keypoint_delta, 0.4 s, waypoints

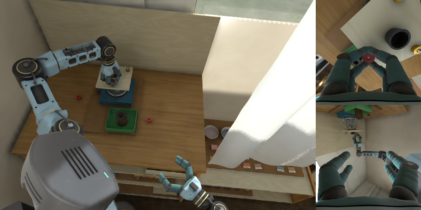R 93 832 274, -71 0 70, -70 0 -71, 80, tips 19 -48 131, 19 48 131, -19 48 131, -19 -48 131. L -183 850 718, 0 100 -1, 63 0 78, 0, tips 20 3 129, 19 -6 130, -19 -5 130, -19 7 131. Base. Camera 1052, 4 82 57, 100 -5 0

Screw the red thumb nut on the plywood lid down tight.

R500500500t500500500i500500500m500500500r500499500 L501500500493499525505499475t499515503i500488501m500485501r500510501 B500500500
